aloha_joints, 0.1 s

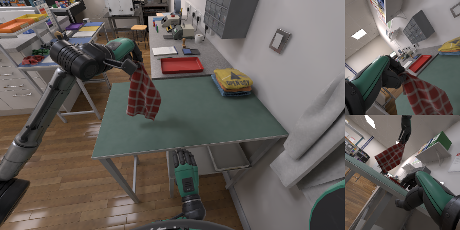R joints -20 30 -51 113 -104 -57 109, 329 -63 915, 85 3 -53, 53 2 85, 44, tips 15 17 124, 21 76 125, 4 76 125, -13 77 121, -27 78 110. L joints 42 28 -32 117 25 -63 25, 555 44 1195, 52 -24 -82, -74 36 -57, 0, tips 17 -47 121, 22 -58 126, 4 -53 124, -13 -51 122, -27 -52 109. Torso joints 364. Base. Head -8 45. Camera 92 -11 1423, 68 -10 -72, -14 -99 0
[0.735, 0.486, -0.564, 2.048, 0.437, -1.108, 0.434, 0.00, 0.017, -0.047, 0.121, 0.022, -0.058, 0.126, 0.004, -0.053, 0.124, -0.013, -0.051, 0.122, -0.027, -0.052, 0.109, -0.346, 0.525, -0.891, 1.970, -1.819, -1.000, 1.902, 0.46, 0.015, 0.017, 0.124, 0.021, 0.076, 0.125, 0.004, 0.076, 0.125, -0.013, 0.077, 0.121, -0.027, 0.078, 0.110, 0.364, 0.000, 0.000, 0.000, -0.140, 0.785]

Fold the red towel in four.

[0.750, 0.482, -0.558, 2.042, 0.451, -1.112, 0.430, 0.00, 0.018, -0.065, 0.112, 0.020, -0.042, 0.120, 0.005, -0.047, 0.121, -0.013, -0.051, 0.122, -0.027, -0.052, 0.109, -0.346, 0.525, -0.891, 1.970, -1.819, -1.000, 1.902, 0.46, 0.015, 0.017, 0.124, 0.021, 0.077, 0.125, 0.004, 0.076, 0.125, -0.013, 0.077, 0.122, -0.027, 0.078, 0.110, 0.364, 0.000, 0.000, 0.000, -0.140, 0.785]
